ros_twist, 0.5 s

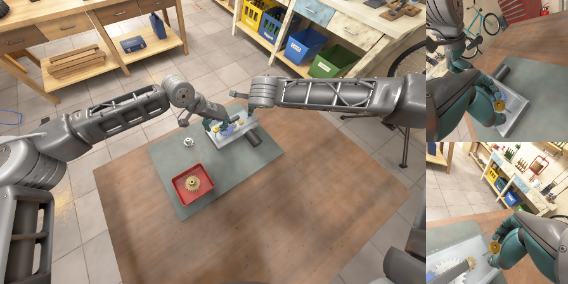R 588 -221 107, 0 0 -100, 86 -52 0, 33, tips 15 23 124, 23 71 126, 6 71 126, -10 40 66. L 517 -58 109, 0 1 -100, -3 100 1, 34, tips 14 -22 125, 24 -71 126, 6 -71 125, -10 -40 66. Base. Head -8 64. Camera 222 -8 594, 44 -6 -90, -13 -99 0

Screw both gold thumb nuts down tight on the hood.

right_twist: {linear: {x: 0.001, y: 0.000, z: 0.000}, angular: {x: 0.00, y: 0.01, z: 1.16}}
right_gripper: {position: 0.033}
right_thumb: {thumb_x: 0.000, thumb_y: 0.000, thumb_z: 0.000}
right_index: {index_x: 0.000, index_y: 0.000, index_z: 0.000}
right_middle: {middle_x: 0.000, middle_y: 0.000, middle_z: 0.000}
right_ring: {ring_x: 0.000, ring_y: 0.000, ring_z: 0.000}
left_twist: {linear: {x: -0.002, y: 0.000, z: 0.000}, angular: {x: 0.01, y: 0.01, z: 1.39}}
left_gripper: {position: 0.033}
left_thumb: {thumb_x: 0.000, thumb_y: 0.000, thumb_z: 0.000}
left_index: {index_x: 0.000, index_y: 0.000, index_z: 0.000}
left_middle: {middle_x: 0.000, middle_y: 0.000, middle_z: 0.000}
left_ring: {ring_x: 0.000, ring_y: 0.000, ring_z: 0.000}
cmd_vel: {linear: {x: 0.000, y: 0.000}, angular: {z: 0.000}}
head: {pan: 0.00, tilt: 0.00}
